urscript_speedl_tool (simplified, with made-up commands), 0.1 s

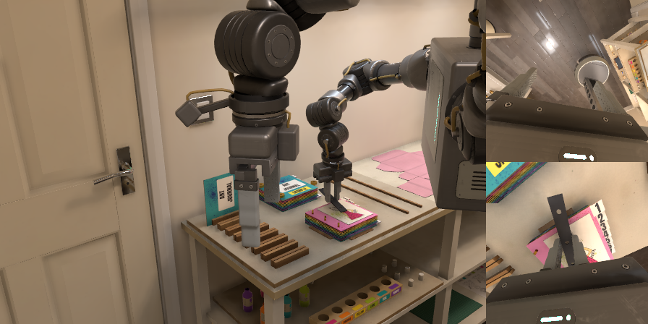R 255 651 1379, 3 100 9, 95 -5 30, 21. L 13 274 542, 0 100 0, 25 0 97, 110. Base. Camera 1521, -1 35 94, 100 4 0

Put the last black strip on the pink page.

right: speedl(in_tool([-0.125, -0.100, -0.010, 0.00, -0.02, -0.72]), a=5)
right: rq_move(255)
left: speedl(in_tool([0.000, 0.000, 0.000, 0.00, 0.00, 0.00]), a=5)
left: rq_move(0)
set_base([0.000, 0.000, 0.00])
